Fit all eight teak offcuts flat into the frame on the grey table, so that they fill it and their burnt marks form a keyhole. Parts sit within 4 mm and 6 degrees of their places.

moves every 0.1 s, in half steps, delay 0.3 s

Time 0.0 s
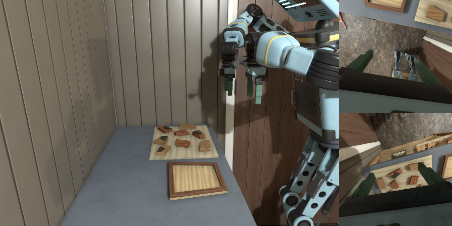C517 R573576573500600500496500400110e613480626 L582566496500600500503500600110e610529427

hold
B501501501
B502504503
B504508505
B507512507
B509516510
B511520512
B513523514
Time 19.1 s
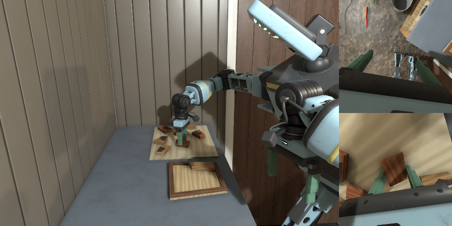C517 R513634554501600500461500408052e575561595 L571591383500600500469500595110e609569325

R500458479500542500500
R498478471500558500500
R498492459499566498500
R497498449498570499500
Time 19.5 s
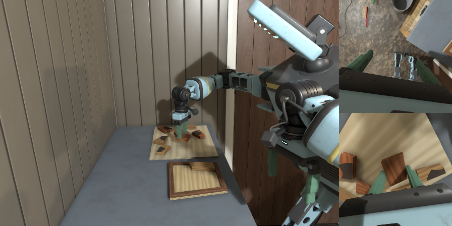C517 R513625553500600500453500412052e576560595 L571591383500600500469500595110e609569325

R497500442498570501500
R496500440500570500500
R498500438500570500500e459496477
R498500438500570500500e458494473
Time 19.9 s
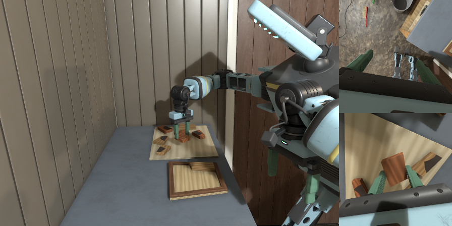C517 R512622544501600500417501444052e571560593 L571591383500600500469500595110e609569325

R496500439500570500500e461496474
R498500438498570501500e460496470
R498500438498570501500e462500470
R496498439500570500500e457504463
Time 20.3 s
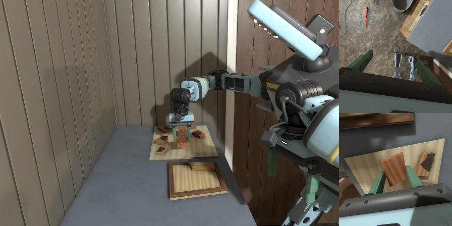C517 R512622529501600500400501501052e563560588 L571591383500600500469500595110e609569325

R496500439500570500500e460500464
R498500438500570500500
R498500438500570500500
R496500439500570500500
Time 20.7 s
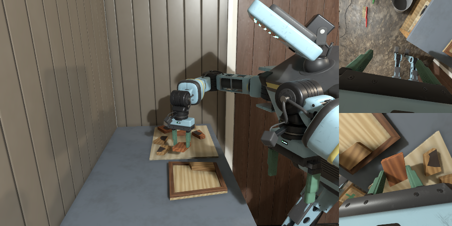C517 R511622517500600500411500546052e554560581 L571591383500600500469500595110e609569325

R497500442500570500500
R497498449498570501500e472496463
R498500459498568501500
R499502469500562500500
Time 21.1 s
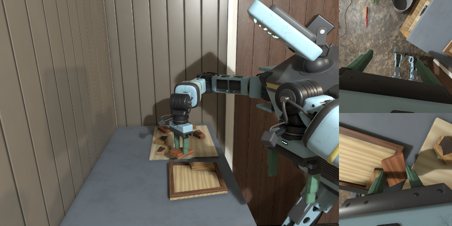C517 R510622501500600500453500588052e545560572 L571591383500600500469500595110e609569325

R500512479500548500500
R498520488500530500500
R499522496500514500500
R500518500
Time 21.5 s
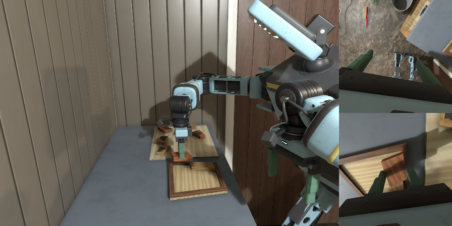C517 R510622493500600500496500600052e540560565 L571591383500600500469500595110e609569325

hold
R500502500
hold
hold
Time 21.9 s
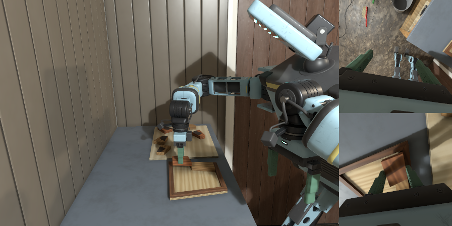C517 R510627492500600500510500599052e539562563 L571591383500600500469500595110e609569325

R502502499
R502506499
R502510499499500498500
R502512499
R502512499
R502510499
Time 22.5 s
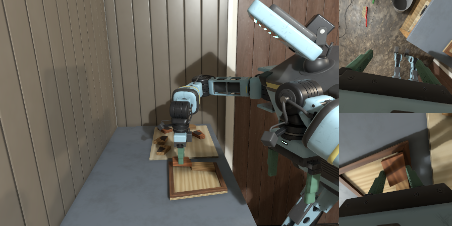C517 R510627492500600500510500600052e539563563 L571591383500600500469500595110e609569325

R502510499
R500510500
R500510500
R499510502
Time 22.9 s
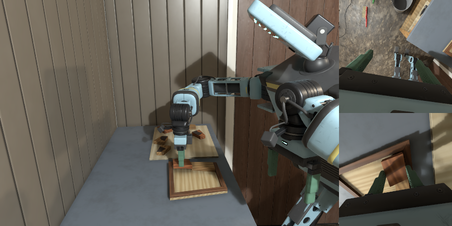C517 R510630492501600500510500599052e539564563 L571591383500600500469500595110e609569325

R499508504
R499508502
R500506500
hold
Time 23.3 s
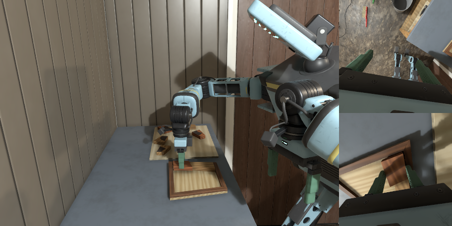C517 R510632492501600500510500600052e539565563 L571591383500600500469500595110e609569325

hold
R500500500500500500510
R500500500500500500507
hold
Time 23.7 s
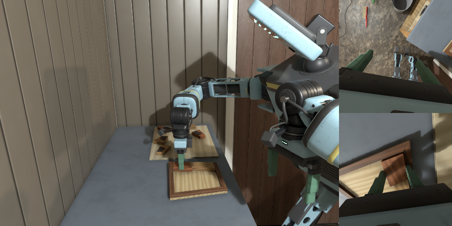C517 R510633492501600500510500599052e539565563 L571591383500600500469500595110e609569325

hold
R500496500
R501484504
R500468515
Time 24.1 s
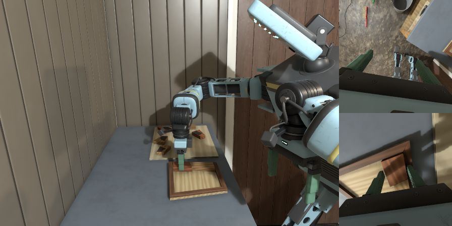C517 R510633492501600500510500599059e539565563 L571591383500600500469500595110e609569325

R502448539500498500500e520472532
R502442568500494500503e537470552
R502458596500492500500e554482567
R504478610500490500503e565492570
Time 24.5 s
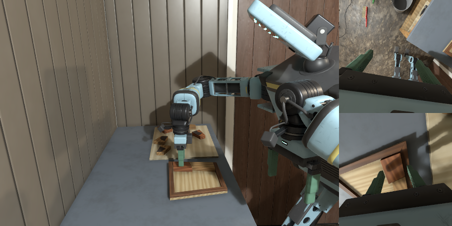C517 R510628495501600500510500600059e540564564 L571591383500600500469500595110e609569325

R503492614499488498500
R502498616500486500500
R505502618502482499500
R504500616502480499500
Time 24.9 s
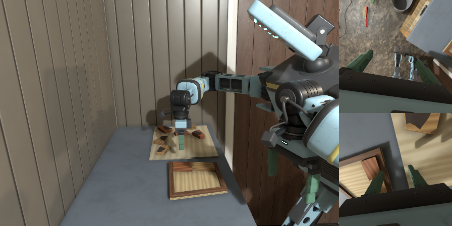C517 R511620516500600500503500600063e551559579 L571591383500600500469500595110e609569325

R502500616500478500503
R502500616500478500500
R504500616500480500500
R504500616500482500500
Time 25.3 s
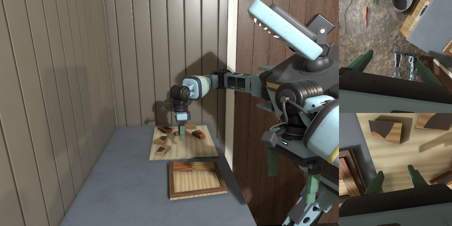C517 R512620542501600500489500599066e568560591 L571591383500600500469500595110e609569325

R502500616502484501500e547502517
R501502613502488501500e540504513
R503508606500490500500e530504510
R502514589500494500500e521502506
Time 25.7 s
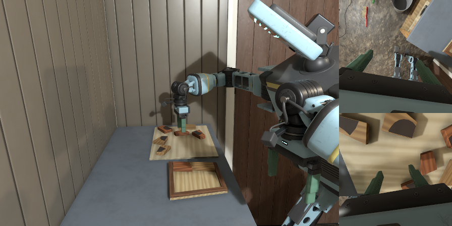C517 R512620568501600499474501597066e582559597 L571591383500600500469500595110e609569325

R501518558502496499500e509500503
R501514531e503500503
R499508511e502500501
Re500500500
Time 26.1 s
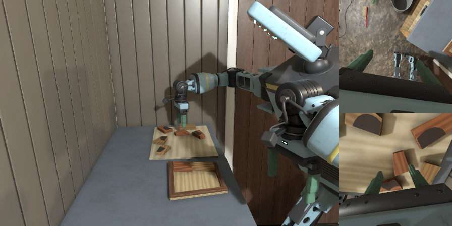C517 R513622589501600499468501595066e588560600 L571591383500600500469500595110e609570325

hold
hold
R500508500
R498518501501500502500
R498532499
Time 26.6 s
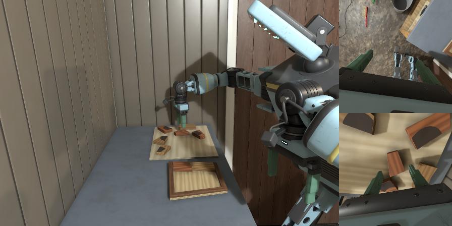C517 R513624591501600500468500595066e589560600 L571591383500600500469500595110e609569325

R499542498
R500536500
R500524500
R500512500
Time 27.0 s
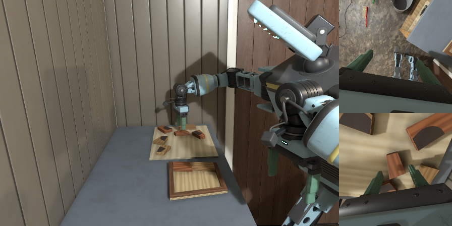C517 R512627592500600500468500595066e588560599 L571591383500600500469500595110e609569325

hold
hold
R500498500498500501460
R500500500498500501460
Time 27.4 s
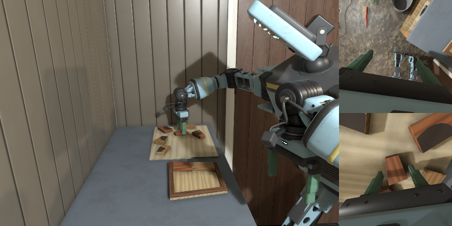C517 R512634591500600500468500595066e587560599 L571591383500600500469500595110e609569325

R500500500500500500460
R500500500502500499460
R500500500500500500490
R500500500500500500490
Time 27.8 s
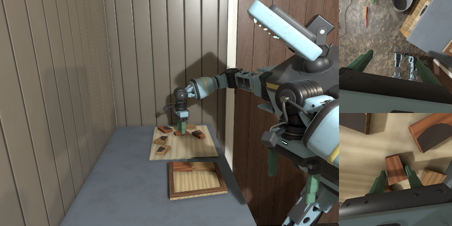C517 R512634591500600499468501595047e587560599 L571591383500600500469500595110e609569325

R500500500500500500490
hold
hold
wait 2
R500488500
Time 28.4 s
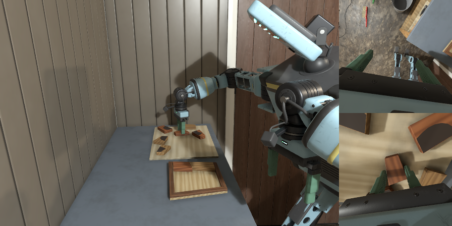C517 R512634591500600500468500595046e587560599 L571591383500600500469500595110e609569325

R499472498500498500500
R503454482500488500500
R507446460500476500500
R512458429500458500500
R516478403499442498500
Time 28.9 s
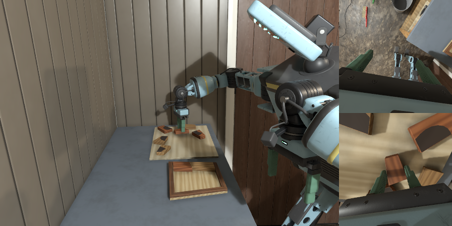C517 R512631591500600500467500594046e588560599 L571591383500600500469500595110e609569325

R517492390501434498500
R518498388500432500500
R519500385499432498500
R519500383499432498500
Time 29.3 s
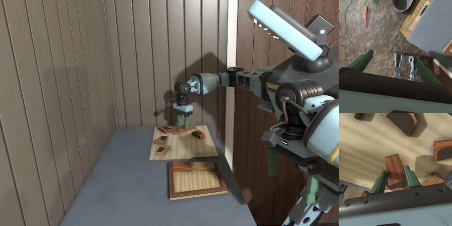C517 R515622573500600500435500576046e588559599 L571591383500600500469500595110e609569325

R517500384498430499500
R518500386498430499500
R519500385500432500500e432500468
R519502385500432500500e425494460
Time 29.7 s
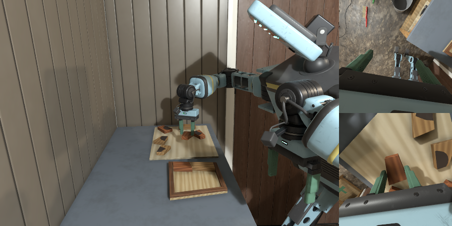C517 R519622548501600500405500532046e580560597 L571591383500600500469500595110e609569325

R518500386500432500500e420494449
R519500385499432498500e417498440
R519498385498430499500
R518498386498430501500
